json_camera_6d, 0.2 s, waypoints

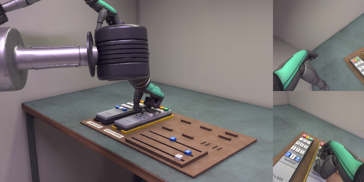R 22 67 1034, -18 87 46, 74 -18 65, 3, tips 18 34 106, 19 58 109, 7 45 65, -10 42 58, -22 41 52. L -107 -216 1175, 1 97 26, -71 19 -67, 96, tips 15 12 123, 21 -106 124, 4 -106 125, -13 -107 122, -28 -104 102. Base. Camera 378, -1 -96 -26
{"right": {"position": [0.022, 0.067, 1.034], "rotation": [-0.646, -0.456, 0.612, 0.741, -0.184, 0.646], "gripper": 0.003, "thumb": [0.018, 0.034, 0.106], "index": [0.019, 0.058, 0.109], "middle": [0.007, 0.045, 0.065], "ring": [-0.010, 0.042, 0.058], "little": [-0.022, 0.041, 0.052]}, "left": {"position": [-0.107, -0.216, 1.175], "rotation": [0.700, 0.181, -0.691, -0.714, 0.189, -0.674], "gripper": 0.096, "thumb": [0.015, 0.012, 0.123], "index": [0.021, -0.106, 0.124], "middle": [0.004, -0.106, 0.125], "ring": [-0.013, -0.107, 0.122], "little": [-0.028, -0.104, 0.102]}, "base": [0.000, 0.000, 0.000]}

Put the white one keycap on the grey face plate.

{"right": {"position": [0.021, 0.070, 1.035], "rotation": [-0.646, -0.456, 0.612, 0.741, -0.183, 0.646], "gripper": 0.000, "thumb": [0.018, 0.037, 0.104], "index": [0.019, 0.053, 0.107], "middle": [0.007, 0.045, 0.065], "ring": [-0.010, 0.041, 0.057], "little": [-0.021, 0.041, 0.052]}, "left": {"position": [-0.107, -0.216, 1.174], "rotation": [0.700, 0.181, -0.691, -0.714, 0.190, -0.674], "gripper": 0.096, "thumb": [0.015, 0.012, 0.123], "index": [0.021, -0.106, 0.124], "middle": [0.004, -0.106, 0.125], "ring": [-0.013, -0.107, 0.122], "little": [-0.028, -0.104, 0.102]}, "base": [0.000, 0.000, 0.000]}
